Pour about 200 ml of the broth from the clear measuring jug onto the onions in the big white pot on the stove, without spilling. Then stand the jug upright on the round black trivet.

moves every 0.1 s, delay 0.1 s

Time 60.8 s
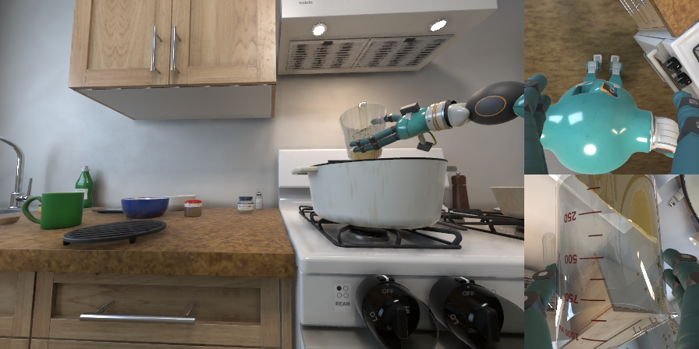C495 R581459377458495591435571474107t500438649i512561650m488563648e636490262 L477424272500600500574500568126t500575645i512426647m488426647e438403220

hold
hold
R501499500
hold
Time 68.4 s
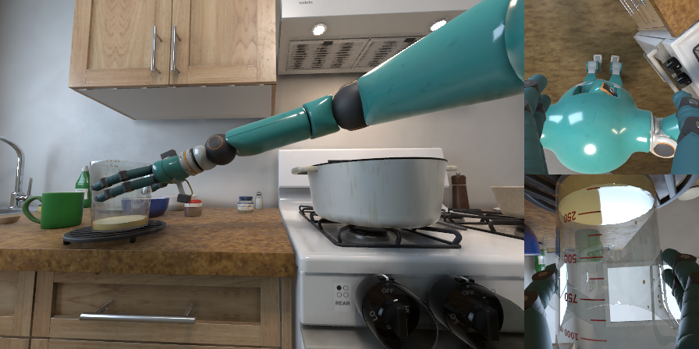C495 R425501352409541505495500400107t500438648i512561650m488563648e549458335 L477424272500600500574500568126t500575645i512426647m488426647e438403220

Rt500507501i500494501m500496501
Rt500499500i500501500m500501500
Rt500499500i500502500m500502500
Rt500498501i500503501m500503501
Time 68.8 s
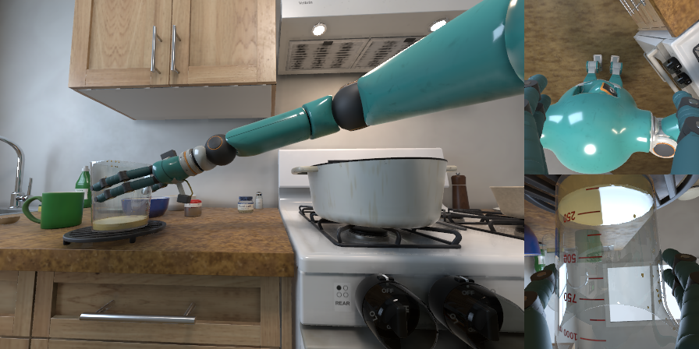C495 R425501352409540505495500400110t500436648i512561650m488564648e549458335 L477424272500600500574500568126t500575645i512426647m488426647e438403220

Rt500497501m500504501
Rt500491498i500506499m500506500
Ri500507498m500506499
R501499500i500507497m500505498
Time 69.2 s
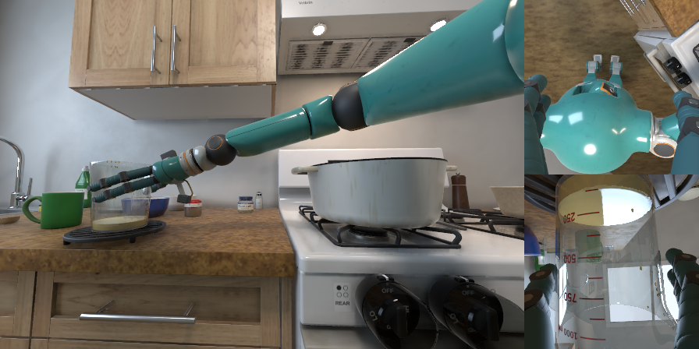C495 R425501352409541505495500400120t500431648i512566650m488570648e549458335 L477424272500600500574500568126t500575645i512426647m488426647e438403220

R506497500i500505498m500502499
R514493499t500499499i500503498
R524486499i500502499
R532480498
